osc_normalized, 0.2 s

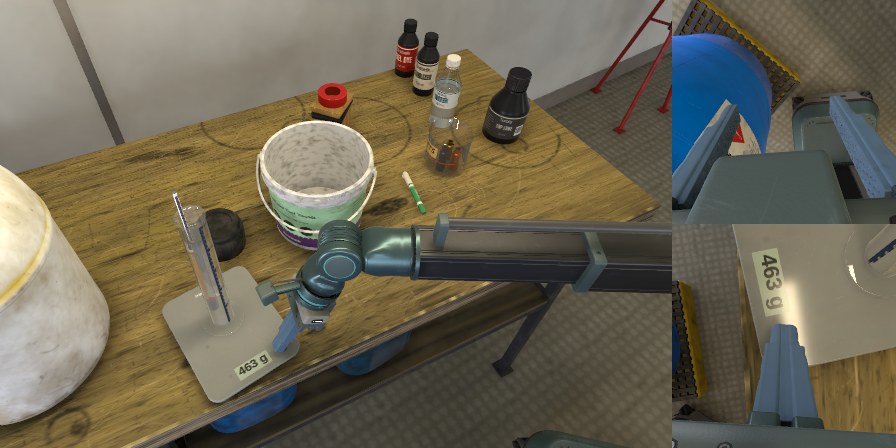R 914 40 36, 37 22 -90, 52 -85 0, 0. L 636 247 13, 0 0 -100, 0 -100 0, 80. Camera 747 384 786, 14 -63 -76, -97 -22 1

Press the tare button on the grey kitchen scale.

[0.001, 0.002, -0.019, -0.019, 0.038, 0.001, 1.00, 0.000, 0.000, 0.000, 0.000, 0.000, 0.000, -1.00]
